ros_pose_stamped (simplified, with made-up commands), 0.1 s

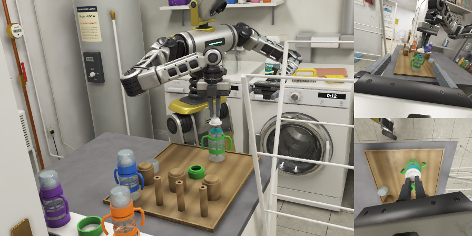R 391 -269 193, 0 1 -100, 80 60 0, 12. L 376 -17 196, 31 -95 -1, -95 -31 0, 110. Base. Camera 1315 -1096 655, -76 54 -36, 60 79 -8
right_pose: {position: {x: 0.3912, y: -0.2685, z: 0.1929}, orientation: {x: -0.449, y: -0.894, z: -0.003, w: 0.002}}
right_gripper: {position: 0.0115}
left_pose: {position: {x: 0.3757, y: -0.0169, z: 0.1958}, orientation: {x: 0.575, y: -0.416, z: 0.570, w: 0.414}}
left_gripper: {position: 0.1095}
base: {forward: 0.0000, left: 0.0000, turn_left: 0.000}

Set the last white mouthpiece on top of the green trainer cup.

right_pose: {position: {x: 0.3907, y: -0.2684, z: 0.1884}, orientation: {x: -0.449, y: -0.894, z: -0.003, w: 0.002}}
right_gripper: {position: 0.0001}
left_pose: {position: {x: 0.3757, y: -0.0169, z: 0.1958}, orientation: {x: 0.575, y: -0.417, z: 0.570, w: 0.413}}
